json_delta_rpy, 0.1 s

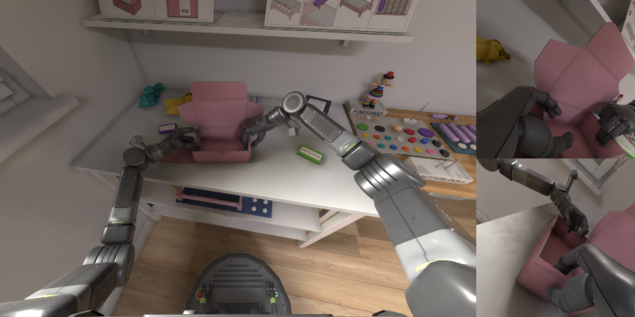R 555 -44 45, 0 19 -98, 0 98 19, 4, tips 15 37 124, 23 56 124, 8 55 125, -10 43 56, -22 42 51. L 562 151 66, 2 -98 -21, -99 1 -13, 34, tips 25 -26 124, 23 -74 125, 11 -75 125, -10 -41 65, -21 -39 59. Base. Head 0 46. Camera 127 -1 515, 61 0 -79, 0 -100 0

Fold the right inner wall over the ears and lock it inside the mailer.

{"right": {"position": {"x": -0.2, "y": -1.0, "z": -3.9}, "grip": 0.00, "thumb": {"thumb_x": 0.0, "thumb_y": -3.0, "thumb_z": 2.0}, "index": {"index_x": 0.0, "index_y": 2.0, "index_z": 1.0}, "middle": {"middle_x": 1.0, "middle_y": 2.0, "middle_z": 1.0}}, "left": {"position": {"x": -0.3, "y": -0.1, "z": 0.4}, "grip": 0.41}}
